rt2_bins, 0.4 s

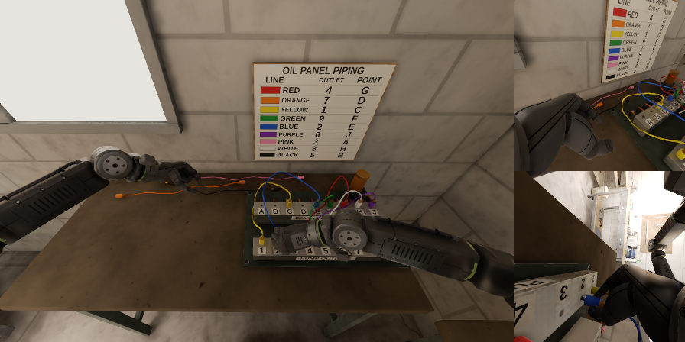R 403 -60 68, 60 37 -71, -52 86 1, 5, tips 12 27 104, 13 51 106, 5 37 56, -8 35 50, -18 34 46. L 505 178 177, -21 -63 -75, -97 21 10, 17, tips 13 -19 104, 12 -60 105, 5 -37 62, -8 -34 55, -18 -33 50. Base. Head 0 42. Camera 136 1 570, 74 0 -67, 0 -100 0

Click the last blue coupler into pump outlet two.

0 128 128 128 102 172 125 255 129 131 126 129 123 126 128 128 126 127 129 126 128 128 126 128 128 128 128 128 128 201 128 128 128 128 128 128 128 128 128 128 128 128 128 128 128 128 128 128 128 128
